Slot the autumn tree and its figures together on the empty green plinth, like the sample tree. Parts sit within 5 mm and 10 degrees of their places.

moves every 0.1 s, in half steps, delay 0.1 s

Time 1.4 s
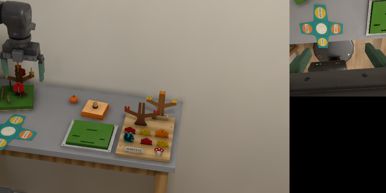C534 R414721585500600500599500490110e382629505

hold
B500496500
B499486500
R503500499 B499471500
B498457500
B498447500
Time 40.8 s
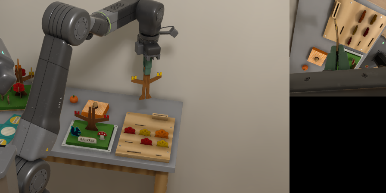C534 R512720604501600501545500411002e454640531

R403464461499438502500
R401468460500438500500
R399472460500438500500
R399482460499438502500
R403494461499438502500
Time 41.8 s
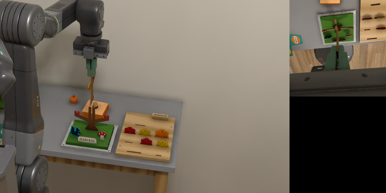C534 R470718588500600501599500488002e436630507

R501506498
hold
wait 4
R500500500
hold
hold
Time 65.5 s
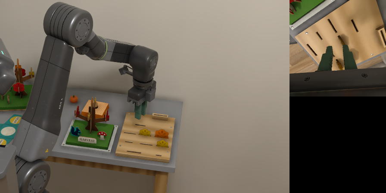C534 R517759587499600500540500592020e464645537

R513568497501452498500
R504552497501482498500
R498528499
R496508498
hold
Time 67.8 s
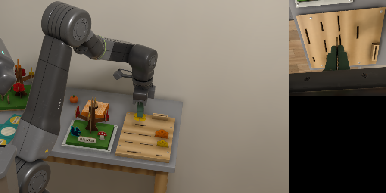C534 R510750584500600500512500599002e455638527

R411440481
R407446479
R405452480
R401460478
R401474478
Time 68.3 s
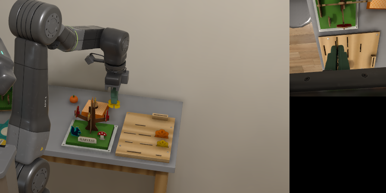C534 R485735580501600500512500599002e440631510

R415502481
R438526486
R465536493
R487534498
R500520500
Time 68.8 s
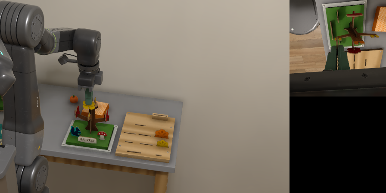C534 R469738576500600500512500599002e436630506

hold
hold
hold
R498502499
R501506498
R501510498
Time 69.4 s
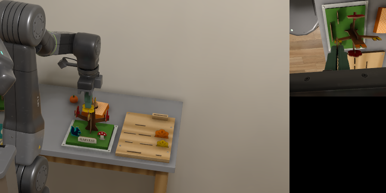C534 R469740576500600500512500599002e436630507

R501512498
R498512499
R500512500
R501510498
R499512497
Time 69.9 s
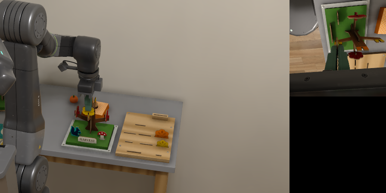C534 R469743576500600500512500599002e437630508

R498512499
R497512501
R497512501
R498514499
R500514500
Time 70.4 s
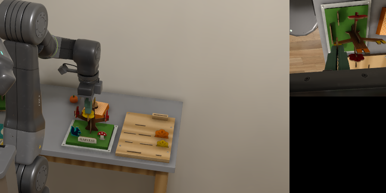C534 R469746576500600500512500599002e437631510

hold
hold
R498502499
hold
R498502499500500500518
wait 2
R500500500
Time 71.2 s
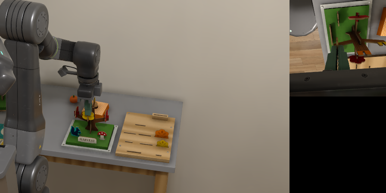C534 R469748576500600500512500599002e437631511

hold
hold
hold
hold
R498478499
R504454497
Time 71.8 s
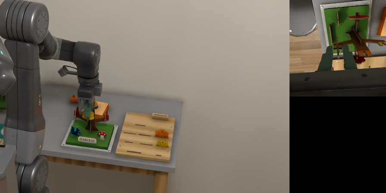C534 R469747576500600500512500599020e437631510

R529440497
R558444496
R586470495
R600498493
R607520494
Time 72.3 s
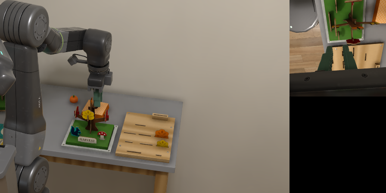C534 R480736575500600500512500599020e439630507

R605532493
R603540492
R600544493
R598548494
R594554492
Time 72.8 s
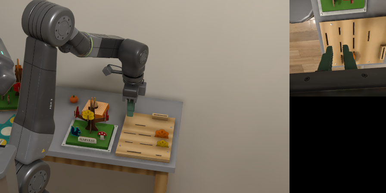C534 R510746573499600500512500599020e456637522

R591560493
R584564494
R570572495
R554578496
R529570497
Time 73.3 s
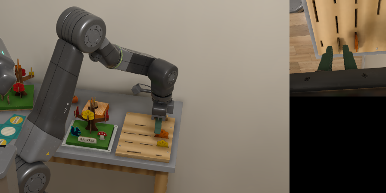C534 R531761572499600500512500599020e471645531

R508554497
R496528498
hold
hold
R498498499
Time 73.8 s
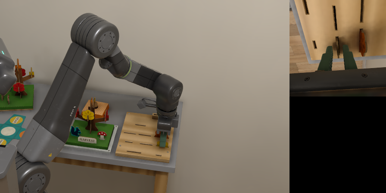C534 R535773572500600500512500599020e478651536

R498500499500500500480
hold
R498498499
hold
hold
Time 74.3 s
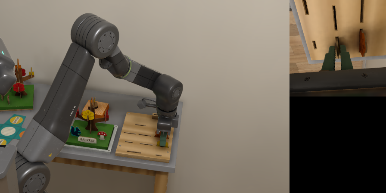C534 R535773572500600500512500599002e478651536

hold
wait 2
R498484499
R498470499
R498454499
R494444499
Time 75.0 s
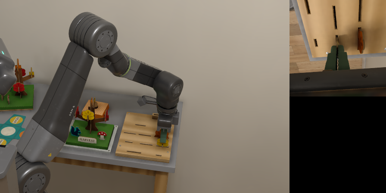C534 R535768572500600500512500599002e476649534

R476430508
R452420518
R431422530
R417430534
R411440537
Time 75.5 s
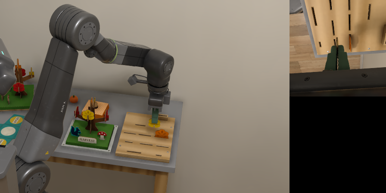C534 R522749578500600500512500599002e462640527

R408446538
R405452541
R402456542
R400462541
R400466541
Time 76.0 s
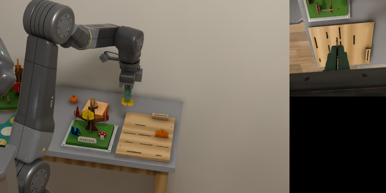C534 R497736589501600500512500599002e448635523

R399474543
R401484544
R414508537
R434528527
R466538514
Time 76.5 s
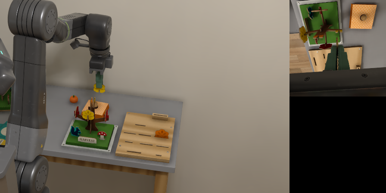C534 R473736599500600500512500599002e440635524

R489532503
R498518499
hold
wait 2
R501502498
R501506498
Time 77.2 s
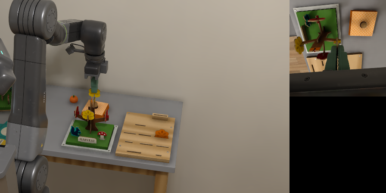C534 R472740600500600500512500599002e440636526

R499510497
R499510497
R499510497
R498510499
R498510499
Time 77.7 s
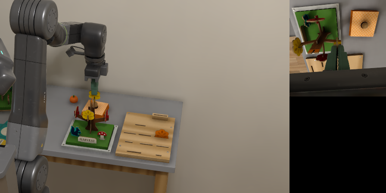C534 R472743600500600500512500599002e440636528

R499510497
R501512498
R501512498
R499512497
R499514497
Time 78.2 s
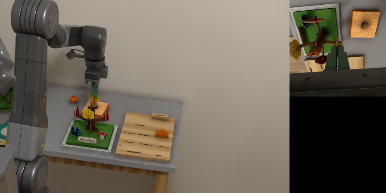C534 R472746600500600500512500599002e440637529

R499518497
R499498497
hold
R499494497
hold
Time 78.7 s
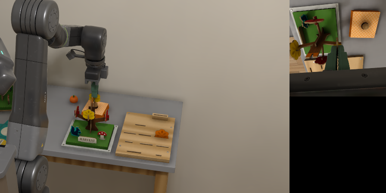C534 R472746600500600500512500599002e440637529

hold
hold
R499492497
R499484497
R499480497
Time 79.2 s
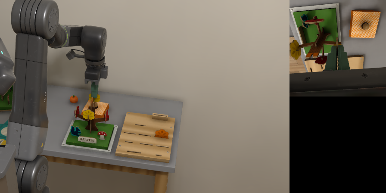C534 R472745600500600500512500599002e440636528

R500480500
R500480500
R499480497
R499488497
hold
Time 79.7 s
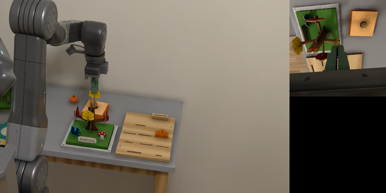C534 R472740600500600500512500599002e440636526

hold
hold
hold
R499504497
R498508495
R498510495
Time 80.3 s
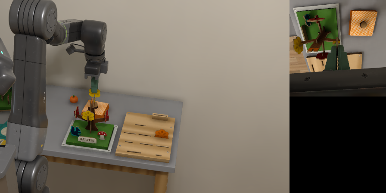C534 R472741600500600500512500599002e440636526

R499510497
R501510498
R499512497
R499512497
R498512499
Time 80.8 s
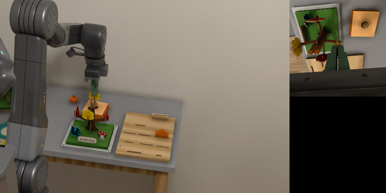C534 R472744600500600500512500599002e440636528

R498512499
R498512499
R500512500
R500512500
R500510500
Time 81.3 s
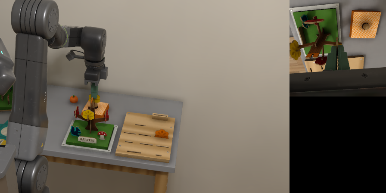C534 R472747600500600500512500599002e440637529

hold
hold
R499502497500500500518
hold
hold
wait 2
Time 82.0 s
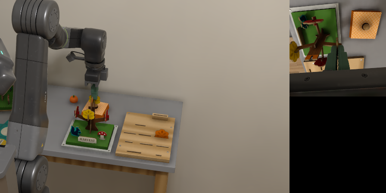C534 R472748600500600500512500599012e441637530

hold
hold
hold
R500476500
R504454497
R530446490
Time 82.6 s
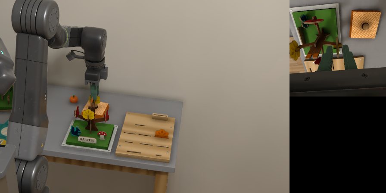C534 R472744600500600500512500599020e440636528

R560454484
R583478478
R593500476
R596518475
R596524475
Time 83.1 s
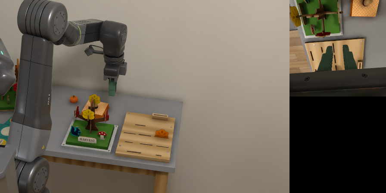C534 R493740595499600500512500599020e448637527

R594530474
R592534475
R590538474
R587542475
R585548479
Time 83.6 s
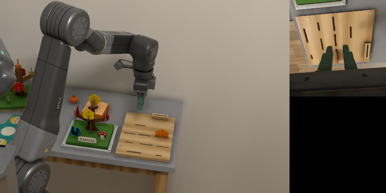C534 R518750589499600500512500599020e462643533

R581556479
R568566481
R553574484
R529572492
R509562496
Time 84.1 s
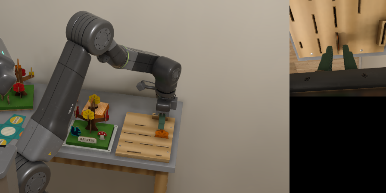C534 R534766585499600500512500599020e474651539

R496534498
R496510498
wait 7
R496498498500500500480
hold
hold
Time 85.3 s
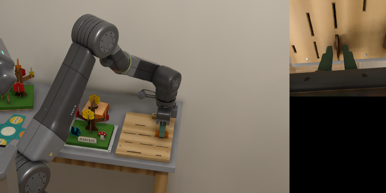C534 R535772585500600500512500599020e477654542

R498498499
hold
hold
hold
hold
R498484499
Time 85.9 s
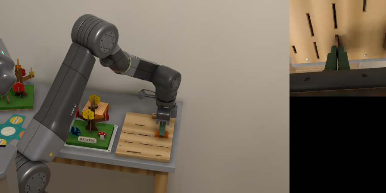C534 R534772585500600500512500599002e477654542

R498468499
R498454499
R495444497
R480426499
R462410500
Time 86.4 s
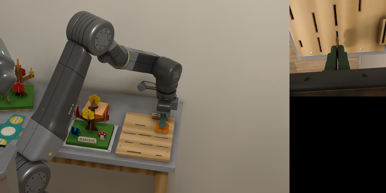C534 R533760585500600500512500599002e472649537

R438408502
R422416503
R411426503
R406434503
R402438503
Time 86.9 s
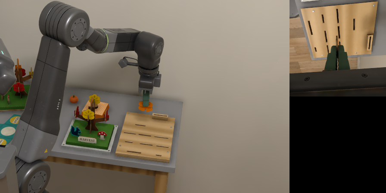C534 R513738586500600500512500599002e455638526

R399444504
R397450503
R394454504
R392462505
R394474504
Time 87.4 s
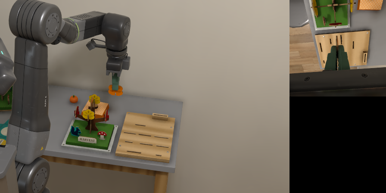C534 R485726587500600500512500599002e441632514

R408502504
R427524503
R459534501
R487532500
R500520500
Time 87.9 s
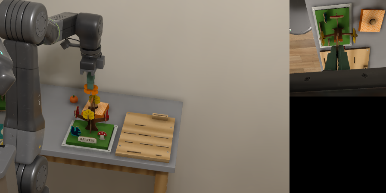C534 R470730588500600500512500599002e437631512

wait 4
R501500498
hold
hold
hold
R500502500
R502506501
R503508499
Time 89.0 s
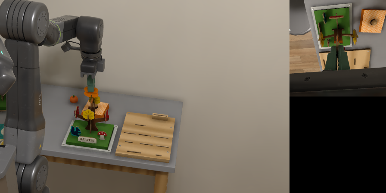C534 R470732588500600500512500599002e437631513

R501510498
R501512498
R501512498
R499510497
R498510499
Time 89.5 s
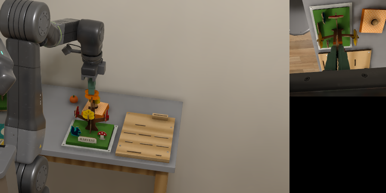C534 R471735588500600500512500599002e438632514

R498512499
R498512499
R498512499
R498512499
R498512499
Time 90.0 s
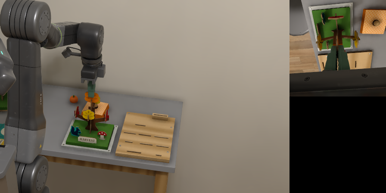C534 R470738588500600500512500599002e438632516

hold
hold
R499502497500500500518
hold
hold
hold
